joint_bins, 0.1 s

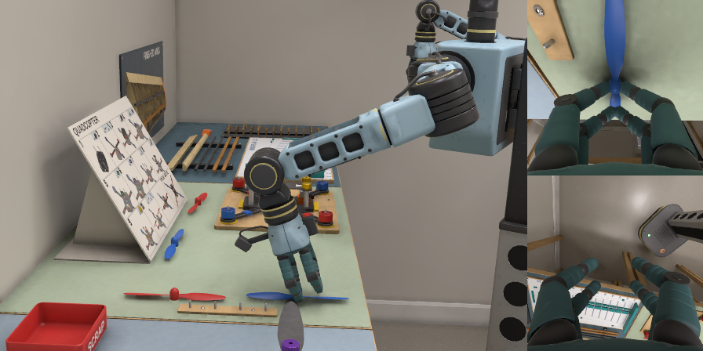R joints 116 98 -90 120 -79 114 70, 325 -422 255, 0 0 -100, -70 71 0, 42, tips 19 -29 131, 19 29 131, -19 29 131, -19 -29 131. L joints 84 118 -108 94 -87 87 -85, 142 595 23, -30 -17 -94, 50 -87 0, 9, tips 19 12 130, 19 -13 131, -19 -5 128, -19 5 128. Torso joints 719. Base. Camera -367 1554 509, 51 -82 -26, -84 -54 2

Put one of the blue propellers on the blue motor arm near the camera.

128 128 128 128 128 128 128 96 128 128 128 128 128 128 128 128 128 128 128 128 128 129 130 130 127 130 129 0 128 128 128 128 128 128 128 128 128 128 128 128 128 128 128 128
